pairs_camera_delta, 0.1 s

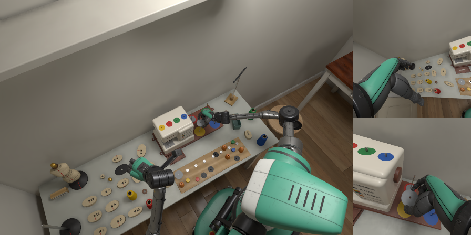R 159 31 1520, -35 58 74, -39 -81 45, 31, tips 15 14 124, 15 75 125, 6 45 62, -10 42 56, -22 41 51. L -113 211 904, 4 48 88, 79 53 -32, 96, tips 15 12 123, 21 -106 124, 4 -106 125, -13 -107 122, -28 -104 102. Base. Camera 1507, -4 -48 -88

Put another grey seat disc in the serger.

R: position x=+1 y=+5 z=+8 rotation rx=+0.3 ry=-0.3 rz=+0.2 grip=-15 thumb thumb_x=+0 thumb_y=+10 thumb_z=-1 index index_x=+1 index_y=-9 index_z=-1 middle middle_x=+0 middle_y=+0 middle_z=+0 ring ring_x=+0 ring_y=+0 ring_z=+0 little little_x=+0 little_y=+0 little_z=+0 | L: position x=+0 y=+0 z=+0 | base forward=+0 left=+0 turn_left=+0.0
